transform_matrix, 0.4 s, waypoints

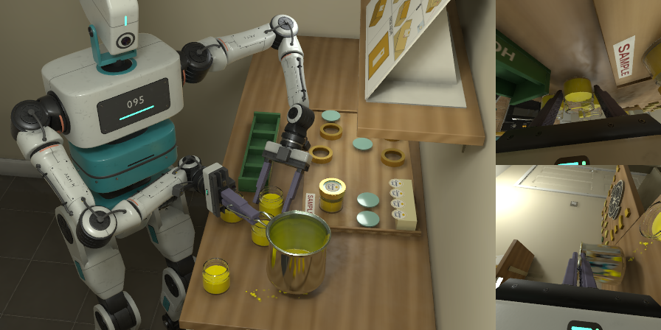R 527 82 186, 100 3 6, 6 2 -100, 6. L 377 259 27, 30 -64 -71, 91 42 0, 78. Base. Camera 1497 -656 1290, -63 47 -61, 61 80 -1
right matrix: 0.029 0.058 0.998 0.527 -0.999 0.018 0.028 0.082 -0.016 -0.998 0.058 0.186; gripper: 0.006
left matrix: -0.301 0.907 0.295 0.377 0.641 0.421 -0.641 0.259 -0.706 -0.003 -0.708 0.027; gripper: 0.078
base: 0.000 0.000 0.000

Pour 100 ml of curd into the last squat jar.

right matrix: 0.030 0.100 0.995 0.527 -0.999 0.031 0.027 0.082 -0.029 -0.994 0.101 0.180; gripper: 0.000
left matrix: -0.300 0.907 0.295 0.375 0.644 0.421 -0.639 0.263 -0.704 -0.002 -0.710 0.035
